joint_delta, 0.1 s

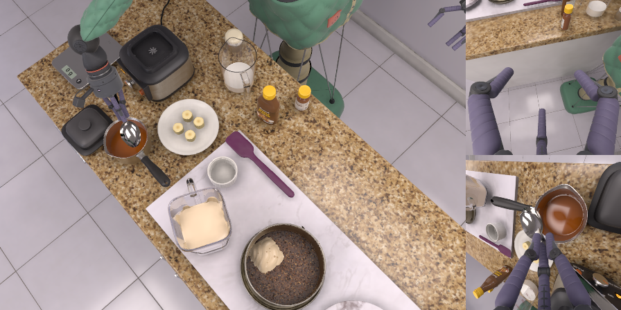R joints 101 17 30 60 41 57 103, 37 -810 157, 47 -16 -87, -68 -69 -25, 11. L joints 3 32 15 95 38 55 76, 507 19 199, -13 -77 -62, -94 -10 32, 102. Torso joints 363. Camera 685 -893 1223, -30 21 -93, 67 74 -5

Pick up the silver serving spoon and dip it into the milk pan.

R515558473450473522504496 L501500500499500501500500
